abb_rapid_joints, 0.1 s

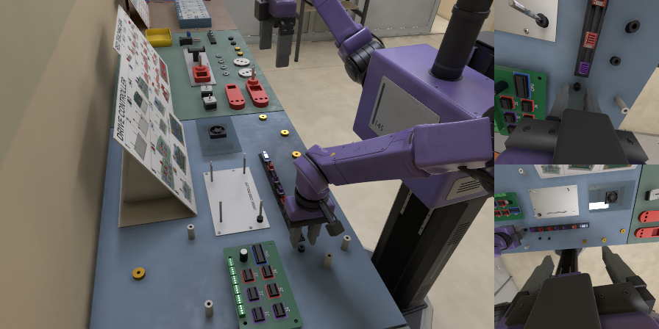R joints 151 47 70 104 4 -134 105, 382 -186 359, 0 0 -100, 0 -100 0, 94. L joints 137 23 39 121 -44 -58 -13, 402 107 41, 0 0 -100, -100 10 0, 31. Torso joints 656. Base. Camera 707 562 696, -26 -72 -64, -95 32 3
T_ROB_R: MoveAbsJ [150.6,46.6,69.7,103.8,4.4,-133.5,105.3], vmax, fine, tool0;
T_ROB_R: g_MoveTo 94.0;
T_ROB_L: MoveAbsJ [136.7,22.6,39.3,121.2,-43.6,-57.6,-13.2], vmax, fine, tool0;
T_ROB_L: g_MoveTo 31.1;
Set_torso [656.4];
Set_base [0.0,0.0,0.0];

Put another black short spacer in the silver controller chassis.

T_ROB_R: MoveAbsJ [150.6,46.5,69.6,103.7,4.4,-133.5,105.3], vmax, fine, tool0;
T_ROB_L: MoveAbsJ [136.3,22.2,38.8,121.3,-44.5,-56.7,-13.1], vmax, fine, tool0;
